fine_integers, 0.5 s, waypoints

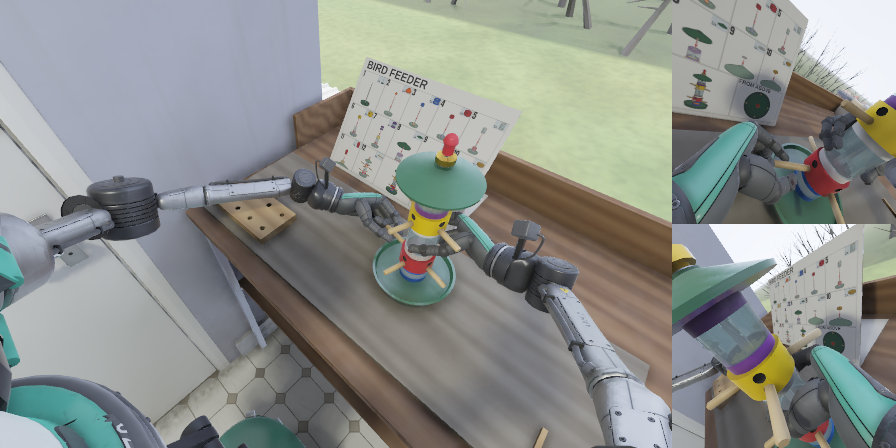R 580 -2 1075, -46 80 -39, 87 50 0, 42, tips 16 16 124, 23 72 125, 7 75 124, -10 44 56, -22 42 51. L 603 62 1012, -15 -92 -36, -99 13 8, 8, tips 16 -31 124, 16 -63 125, 6 -44 73, -10 -40 66, -21 -39 60. Base. Camera 200 -159 1538, 48 47 -74, 68 -73 -1
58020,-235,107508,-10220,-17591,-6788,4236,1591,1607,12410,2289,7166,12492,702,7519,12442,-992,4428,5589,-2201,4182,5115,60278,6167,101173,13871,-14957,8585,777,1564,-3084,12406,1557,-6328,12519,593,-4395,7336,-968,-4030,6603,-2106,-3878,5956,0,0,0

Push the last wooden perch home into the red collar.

58038,-250,107399,-10252,-17548,-6748,2757,1807,6353,10684,2033,4782,11708,579,5349,11624,-987,4312,5585,-2144,4136,5124,60248,6017,101159,13859,-14962,8572,34,1758,-3669,12403,1825,-5902,12520,593,-4296,7445,-973,-4034,6602,-2080,-3873,5958,17,19,4
